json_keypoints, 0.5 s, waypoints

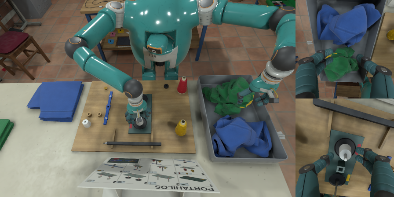R 517 -108 913, 2 -1 -100, 28 -96 1, 54, tips 0 -36 146, 12 35 147, -12 35 147. L 499 369 1037, 0 0 -100, 0 -100 0, 58, tips 0 38 145, 12 -37 147, -12 -37 147. Base. Camera 877 -9 1622, -56 -7 -83, -4 100 -6
{"right": {"points": [513.9, -106.9, 1033.0, 506.3, -72.5, 912.5, 527.0, -143.2, 913.6], "thumb": [0.0, -36.0, 145.6], "index": [11.5, 34.8, 146.8], "middle": [-11.5, 34.7, 146.6]}, "left": {"points": [499.9, 369.2, 1156.7, 499.5, 330.2, 1036.7, 499.4, 408.2, 1036.7], "thumb": [0.0, 38.2, 145.2], "index": [11.5, -36.8, 146.7], "middle": [-11.5, -36.8, 146.7]}, "base": [0.0, 0.0, 0.000]}

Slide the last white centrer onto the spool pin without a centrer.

{"right": {"points": [514.1, -139.0, 1086.0, 507.3, -104.2, 965.5, 527.0, -175.7, 966.5], "thumb": [0.0, -36.5, 145.6], "index": [11.5, 35.0, 146.8], "middle": [-11.5, 34.6, 146.5]}, "left": {"points": [499.7, 369.3, 1157.0, 499.3, 330.2, 1037.0, 499.2, 408.4, 1037.1], "index": [11.5, -37.2, 146.8], "middle": [-11.5, -37.2, 146.8]}, "base": [-0.1, -0.1, 0.000]}
